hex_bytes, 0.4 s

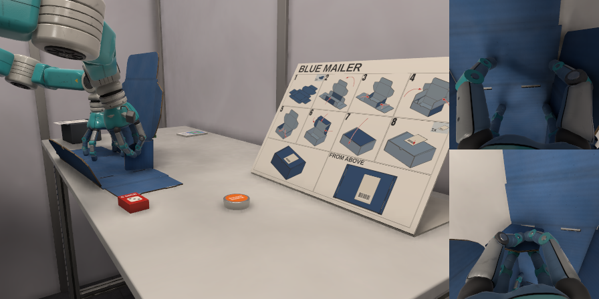R -231 190 873, 24 95 18, -95 20 23, 0, tips 0 -6 121, 8 0 122, 0 7 123, -8 0 122. L -367 230 1049, 1 100 0, 20 0 98, 102, tips 0 58 123, 63 0 123, 0 -57 123, -57 0 123. Base. Camera 244, 0 21 98, 100 2 0

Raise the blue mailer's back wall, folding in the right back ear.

7FE7FD7E0800800800FFF8008008008008008008008008008008008007F481078D80080080026A8008008007DE8007F88007F48087F9800811800800800
